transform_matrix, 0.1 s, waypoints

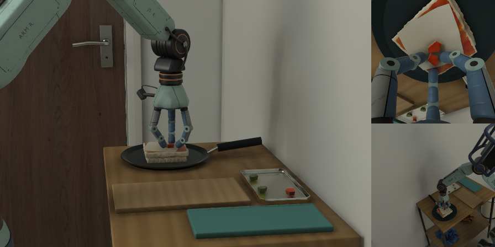R 429 277 53, 0 0 -100, 96 29 0, 27, tips 0 -21 147, 19 11 147, -19 11 146. Base. Camera 143 -1168 457, 21 95 -24, 98 -22 0
matrix: -0.291 0.957 -0.002 0.429 0.957 0.291 -0.004 0.277 -0.003 -0.003 -1.000 0.053; gripper: 0.027; thumb: 0.000 -0.021 0.147; index: 0.019 0.011 0.147; middle: -0.019 0.011 0.146
base: 0.000 0.000 0.000

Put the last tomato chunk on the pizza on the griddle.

matrix: -0.292 0.957 -0.002 0.433 0.957 0.292 -0.004 0.270 -0.003 -0.003 -1.000 0.064; gripper: 0.028; thumb: 0.000 -0.022 0.147; middle: -0.019 0.011 0.147
